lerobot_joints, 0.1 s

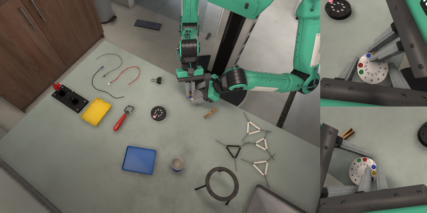R joints 7 -9 -31 113 3 -95 167, 487 55 29, 35 36 -87, 71 -70 0, 11. L joints 10 28 -31 121 -133 73 -21, 474 77 20, 28 -59 -76, -90 -43 0, 69. Torso joints 607. Camera 944 258 823, -36 -30 -88, -60 80 -3
{"right_j1.pos": 7.3, "right_j2.pos": -8.9, "right_j3.pos": -31.1, "right_j4.pos": 113.3, "right_j5.pos": 3.4, "right_j6.pos": -95.0, "right_j7.pos": 166.7, "right_grip.pos": 10, "left_j1.pos": 10.2, "left_j2.pos": 28.4, "left_j3.pos": -31.2, "left_j4.pos": 120.7, "left_j5.pos": -133.4, "left_j6.pos": 73.0, "left_j7.pos": -21.2, "left_grip.pos": 63, "t1.pos": 607.5}

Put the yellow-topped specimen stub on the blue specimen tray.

{"right_j1.pos": 8.3, "right_j2.pos": -8.5, "right_j3.pos": -31.7, "right_j4.pos": 114.1, "right_j5.pos": 4.0, "right_j6.pos": -96.3, "right_j7.pos": 167.9, "right_grip.pos": 7, "left_j1.pos": 10.2, "left_j2.pos": 28.3, "left_j3.pos": -31.5, "left_j4.pos": 120.2, "left_j5.pos": -133.7, "left_j6.pos": 72.9, "left_j7.pos": -21.4, "left_grip.pos": 53, "t1.pos": 606.9}
